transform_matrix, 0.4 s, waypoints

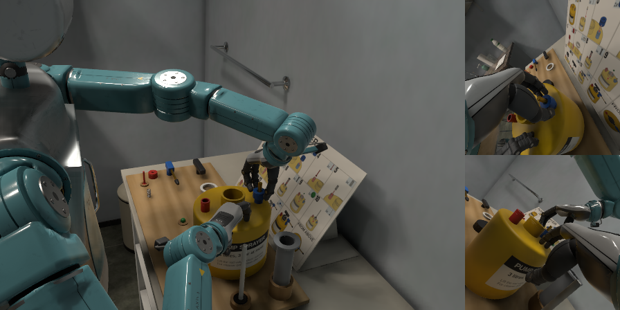R 426 -45 150, 44 34 -83, 65 52 55, 70, tips 15 4 124, 24 89 126, 6 90 125. L 522 32 197, 0 0 -100, 22 -98 0, 33, tips 16 -23 124, 24 -71 125, 7 -71 125. Base. Camera 143 -644 696, 36 81 -47, 92 -39 5
right matrix: -0.623 0.650 0.436 0.426 0.782 0.522 0.340 -0.045 -0.006 0.553 -0.833 0.150; gripper: 0.070; thumb: 0.015 0.004 0.124; index: 0.024 0.089 0.126; middle: 0.006 0.090 0.125
left matrix: 0.975 0.221 -0.001 0.522 0.221 -0.975 -0.001 0.032 -0.002 0.000 -1.000 0.197; gripper: 0.033; thumb: 0.016 -0.023 0.124; index: 0.024 -0.071 0.125; middle: 0.007 -0.071 0.125
base: 0.000 0.000 0.000

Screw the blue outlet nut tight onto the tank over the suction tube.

right matrix: -0.619 0.669 0.412 0.425 0.785 0.528 0.323 -0.047 -0.002 0.523 -0.852 0.141; gripper: 0.055; thumb: 0.015 0.005 0.124; index: 0.025 0.088 0.126; middle: 0.006 0.075 0.125
left matrix: 0.966 0.259 -0.001 0.524 0.259 -0.966 0.000 0.032 -0.001 0.000 -1.000 0.197; gripper: 0.012; thumb: 0.015 -0.029 0.124; index: 0.024 -0.065 0.125; middle: 0.007 -0.066 0.125
